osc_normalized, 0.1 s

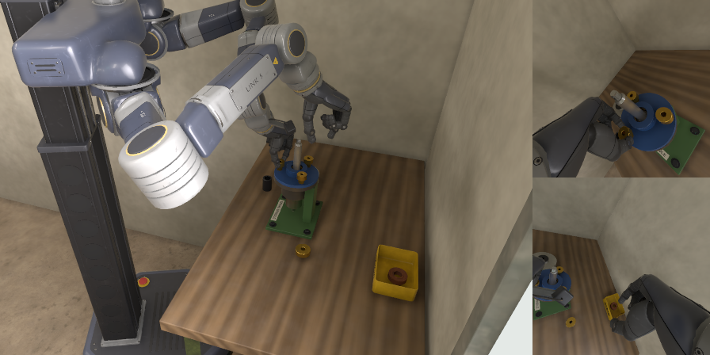R 464 -224 386, 0 0 -100, 95 31 0, 17, tips 14 24 125, 15 70 126, 7 43 74, -10 41 66, -22 40 60. L 414 -14 188, 0 0 -100, -72 -69 0, 8, tips 20 -30 124, 15 -62 125, 6 -44 65, -10 -41 58, -22 -41 53. Base. Camera 248 -970 821, 11 81 -58, 99 -12 2

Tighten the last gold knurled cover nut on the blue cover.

[0.000, 0.000, 0.000, 0.000, 0.000, 0.000, 0.65, 0.000, 0.000, 0.000, 0.000, 0.000, 0.000, 0.000, 0.000, 0.000, 0.000, 0.000, 0.000, 0.000, 0.000, 0.000, 0.000, 0.000, 0.000, -0.001, 0.000, 0.028, 1.00, 0.019, 0.093, 0.025, -0.019, -0.100, 0.037, 0.000, 0.000, 0.013, 0.000, 0.008, 0.011, -0.001, 0.008, 0.011, 0.000, 0.000, 0.000]
